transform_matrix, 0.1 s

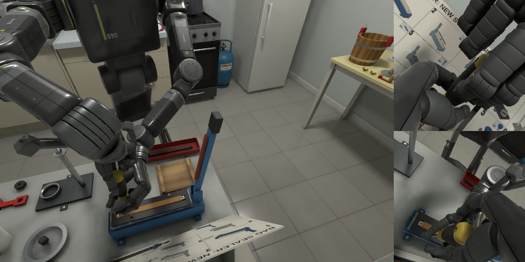R 546 -204 253, 21 -12 -97, -92 32 -24, 37, tips 15 20 124, 24 71 125, 7 72 125, -10 40 66, -21 39 59. L 565 -232 191, 40 -90 -17, -91 -40 0, 8, tips 15 -35 124, 24 -59 126, 6 -58 125, -10 -40 66, -21 -39 60. Base. Camera 877 -176 659, -63 38 -68, 52 85 -1
right matrix: -0.334 -0.919 0.211 0.546 -0.942 0.315 -0.119 -0.204 0.043 -0.238 -0.970 0.253; gripper: 0.037; thumb: 0.015 0.020 0.124; index: 0.024 0.071 0.125; middle: 0.007 0.072 0.125; ring: -0.010 0.040 0.066; little: -0.021 0.039 0.059
left matrix: 0.071 -0.915 0.397 0.565 -0.157 -0.404 -0.901 -0.232 0.985 0.002 -0.173 0.191; gripper: 0.008; thumb: 0.015 -0.035 0.124; index: 0.024 -0.059 0.126; middle: 0.006 -0.058 0.125; ring: -0.010 -0.040 0.066; little: -0.021 -0.039 0.060
base: 0.000 0.000 0.000

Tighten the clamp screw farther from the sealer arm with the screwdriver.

right matrix: -0.341 -0.916 0.209 0.546 -0.939 0.322 -0.120 -0.204 0.042 -0.237 -0.971 0.252; gripper: 0.030; thumb: 0.015 0.024 0.124; index: 0.024 0.067 0.125; middle: 0.007 0.068 0.125; ring: -0.010 0.040 0.065
left matrix: 0.071 -0.915 0.397 0.564 -0.158 -0.403 -0.901 -0.232 0.985 0.002 -0.173 0.191; index: 0.024 -0.058 0.125; middle: 0.006 -0.059 0.125
